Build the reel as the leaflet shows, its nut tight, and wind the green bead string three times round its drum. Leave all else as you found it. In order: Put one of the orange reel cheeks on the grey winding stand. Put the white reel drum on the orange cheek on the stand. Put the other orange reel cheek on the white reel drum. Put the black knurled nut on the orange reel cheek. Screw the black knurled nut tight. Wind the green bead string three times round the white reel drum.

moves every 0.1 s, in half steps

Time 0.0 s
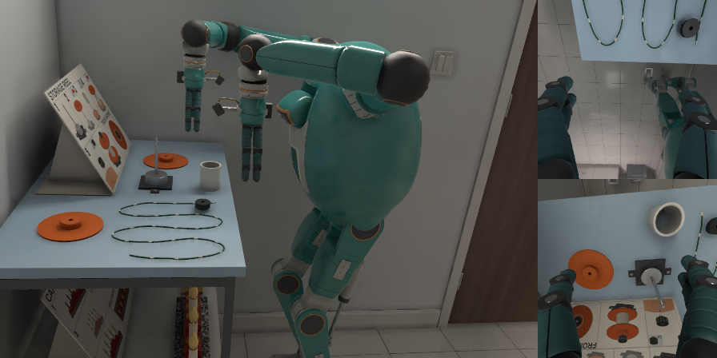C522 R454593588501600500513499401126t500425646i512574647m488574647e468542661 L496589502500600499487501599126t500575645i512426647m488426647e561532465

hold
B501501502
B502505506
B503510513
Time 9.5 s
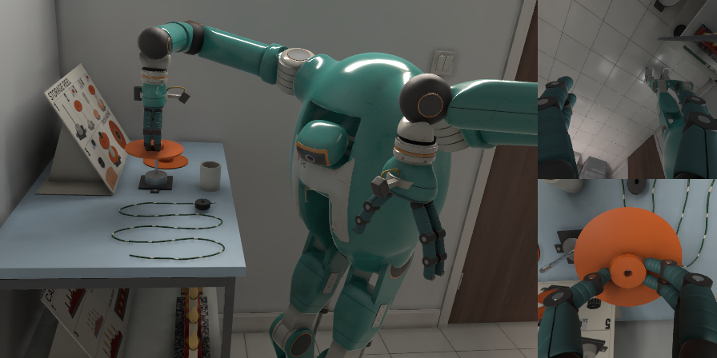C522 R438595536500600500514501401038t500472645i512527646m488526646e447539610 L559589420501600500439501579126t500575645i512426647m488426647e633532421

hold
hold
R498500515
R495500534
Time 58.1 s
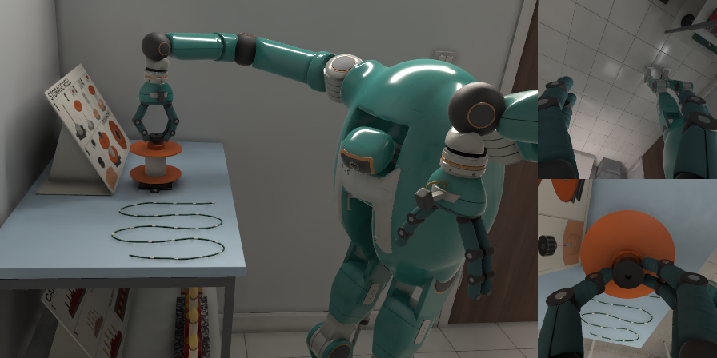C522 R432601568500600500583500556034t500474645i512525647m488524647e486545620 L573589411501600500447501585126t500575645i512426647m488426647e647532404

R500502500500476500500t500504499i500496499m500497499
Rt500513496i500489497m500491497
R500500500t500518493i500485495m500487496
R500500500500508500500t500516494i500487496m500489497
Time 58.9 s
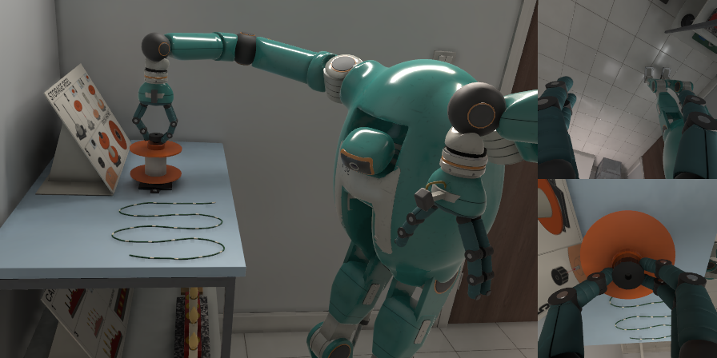C522 R432601568500600500600500500029t500477645i512523646m488522646e486545620 L573589411501600500447501585126t500575645i512426647m488426647e647532404

R502500499500612500500t500515495e503490500
R502500499500612500500
R502500499498612501500t500514495i500489497m500490497
R500500497498612501500m500491497
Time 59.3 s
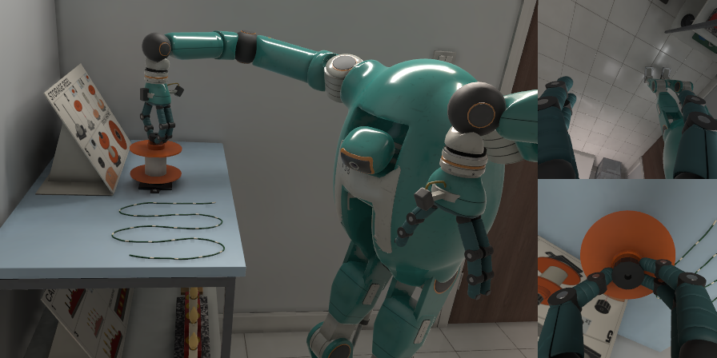C522 R432602568500600500575500433029t500476645i512522646m488522646e486544620 L573589411501600500447501585126t500575645i512426647m488426647e647532404

R500500497500610500500
R500500497499610498500t500514496i500490497
R500500497499612498500
R500500497500612500500
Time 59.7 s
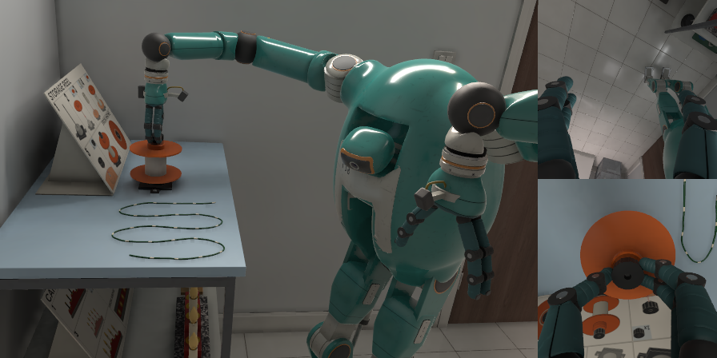C522 R432602569500600500491500400029t500476645i512522646m488522646e486544620 L573589411501600500447501585126t500575645i512426647m488426647e647532404

R500500497500612500500e500494500
R500500497498612501500
R500500497498612501500m500492498
R497500497498612501500t500514495
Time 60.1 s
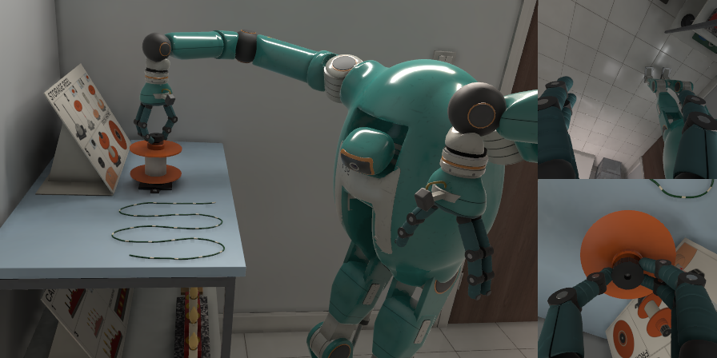C522 R432602569500600500427500431029t500476645i512522646m488522646e486543620 L573589411501600500447501585126t500575645i512426647m488426647e647532404

R497500497498612501500
R497500497498612501500e502494499
R497500497498612501500
R497500497498612501500
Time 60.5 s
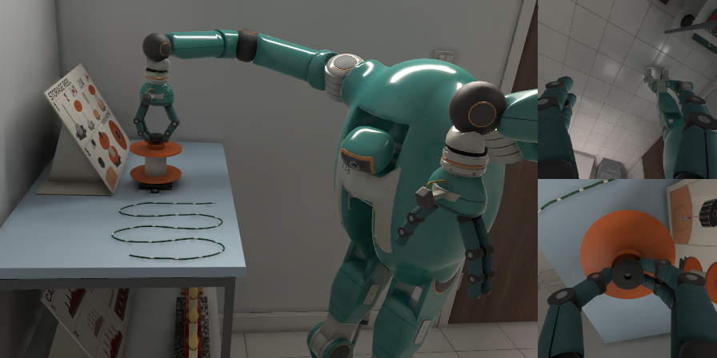C522 R432602568500600500402500517029t500476645i512522646m488522646e486543620 L573589411500600499447501585126t500575645i512426647m488426647e647532404

R497500497499612498500
R497500497500612500500
R499500498498612501500e500492500
R497500500498610501500
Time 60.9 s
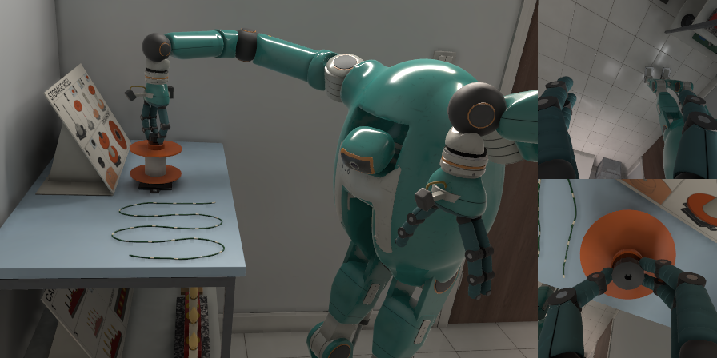C522 R432602568500600500446500584029t500476645i512522646m488522646e486542620 L573589411501600500447501585126t500575645i512426647m488426647e647532404

R497500500500610500500
R497500500500612500500t500511497i500492498m500493498
R497500500498612501500t500504499i500497499m500498499
R499500498498606501500t500499500i500501500m500501500
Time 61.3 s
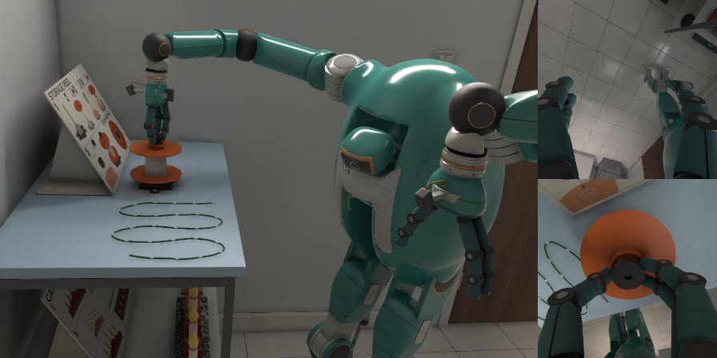C522 R432602568500600500525501597030t500476645i512523647m488523646e486542620 L573589411501600500447501585126t500575645i512426647m488426647e647532404

R499500498500570500500t500498500i500502500m500502500
R500500500500524500500t500497500i500503500m500503500
R500500500500464500500t500496500i500504500m500504500
R500500500500414500500t500497500e500496500
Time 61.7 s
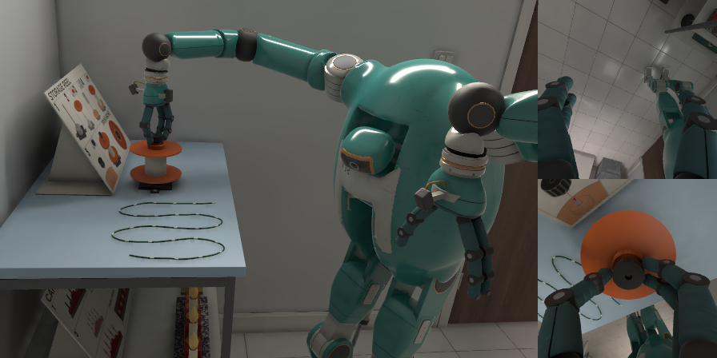C522 R432602568500600500525501597038t500472645i512527647m488527646e486542620 L573589411501600500447501585126t500575645i512426647m488426647e647532404

R500500500502392499500t500498500i500503500m500503500
R500500500501388502500t500499500
R500500500500388500500t500499500
R501500502500388500500
